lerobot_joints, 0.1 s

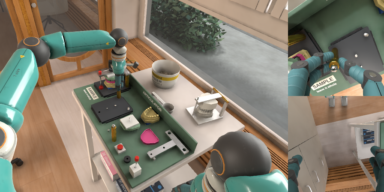R joints 123 51 -73 100 112 -96 -12, 436 -54 1082, 0 0 -100, 0 100 0, 126, tips 0 -75 146, 12 74 147, -12 74 147. L joints 86 95 -72 70 -77 87 -117, 480 580 956, 0 0 -100, -39 -92 0, 7, tips 0 12 145, 12 -12 146, -12 -12 146. Torso joints 439. Camera 238 -143 1553, 35 68 -65, 91 -40 7
{"right_j1.pos": 123.0, "right_j2.pos": 51.5, "right_j3.pos": -72.8, "right_j4.pos": 100.4, "right_j5.pos": 111.8, "right_j6.pos": -96.3, "right_j7.pos": -12.1, "right_grip.pos": 100, "right_thumb_x.pos": 0.0, "right_thumb_y.pos": -74.9, "right_thumb_z.pos": 145.6, "right_index_x.pos": 11.5, "right_index_y.pos": 73.6, "right_index_z.pos": 146.7, "right_middle_x.pos": -11.5, "right_middle_y.pos": 73.6, "right_middle_z.pos": 146.7, "left_j1.pos": 86.5, "left_j2.pos": 94.7, "left_j3.pos": -72.2, "left_j4.pos": 70.1, "left_j5.pos": -76.9, "left_j6.pos": 86.7, "left_j7.pos": -116.9, "left_grip.pos": 6, "left_thumb_x.pos": 0.0, "left_thumb_y.pos": 12.1, "left_thumb_z.pos": 145.1, "left_index_x.pos": 11.5, "left_index_y.pos": -12.2, "left_index_z.pos": 146.1, "left_middle_x.pos": -11.5, "left_middle_y.pos": -11.9, "left_middle_z.pos": 146.1, "t1.pos": 439.1}

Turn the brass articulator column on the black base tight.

{"right_j1.pos": 122.9, "right_j2.pos": 51.4, "right_j3.pos": -72.9, "right_j4.pos": 100.2, "right_j5.pos": 111.8, "right_j6.pos": -96.3, "right_j7.pos": -12.1, "right_grip.pos": 100, "right_thumb_x.pos": 0.0, "right_thumb_y.pos": -74.9, "right_thumb_z.pos": 145.6, "right_index_x.pos": 11.5, "right_index_y.pos": 73.6, "right_index_z.pos": 146.8, "right_middle_x.pos": -11.5, "right_middle_y.pos": 73.6, "right_middle_z.pos": 146.8, "left_j1.pos": 84.7, "left_j2.pos": 94.6, "left_j3.pos": -70.1, "left_j4.pos": 70.0, "left_j5.pos": -77.4, "left_j6.pos": 86.9, "left_j7.pos": -147.0, "left_grip.pos": 0, "left_thumb_x.pos": 0.0, "left_thumb_y.pos": -0.6, "left_thumb_z.pos": 139.2, "left_index_x.pos": 11.5, "left_index_y.pos": -2.4, "left_index_z.pos": 142.3, "left_middle_x.pos": -11.5, "left_middle_y.pos": -3.3, "left_middle_z.pos": 142.3, "t1.pos": 438.8}
